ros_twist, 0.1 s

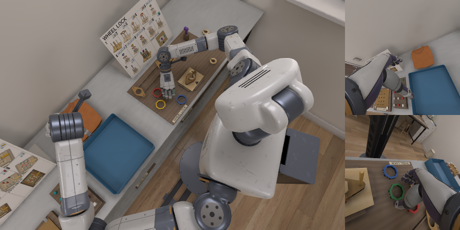R 395 -280 886, 1 -1 -100, -48 88 -1, 68, tips 15 5 124, 21 88 125, 4 88 125, -13 89 122, -27 91 109. L 587 145 1243, 0 0 -100, -100 0 0, 96, tips 15 12 123, 21 -106 124, 4 -106 125, -13 -107 122, -28 -104 102. Base. Camera 176 182 1880, 15 -30 -94, -94 -35 -3

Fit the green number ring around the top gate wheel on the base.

right_twist: {linear: {x: -0.003, y: -0.001, z: -0.054}, angular: {x: 0.00, y: 0.00, z: 0.00}}
right_gripper: {position: 0.068}
right_thumb: {thumb_x: 0.000, thumb_y: 0.000, thumb_z: 0.000}
right_index: {index_x: 0.000, index_y: 0.000, index_z: 0.000}
right_middle: {middle_x: 0.000, middle_y: 0.000, middle_z: 0.000}
right_ring: {ring_x: 0.000, ring_y: 0.000, ring_z: 0.000}
right_little: {little_x: 0.000, little_y: 0.000, little_z: 0.000}
left_twist: {linear: {x: 0.000, y: 0.000, z: 0.000}, angular: {x: 0.00, y: 0.00, z: 0.00}}
left_gripper: {position: 0.096}
left_thumb: {thumb_x: 0.000, thumb_y: 0.000, thumb_z: 0.000}
left_index: {index_x: 0.000, index_y: 0.000, index_z: 0.000}
left_middle: {middle_x: 0.000, middle_y: 0.000, middle_z: 0.000}
left_ring: {ring_x: 0.000, ring_y: 0.000, ring_z: 0.000}
left_little: {little_x: 0.000, little_y: 0.000, little_z: 0.000}
cmd_vel: {linear: {x: 0.000, y: 0.000}, angular: {z: 0.00}}
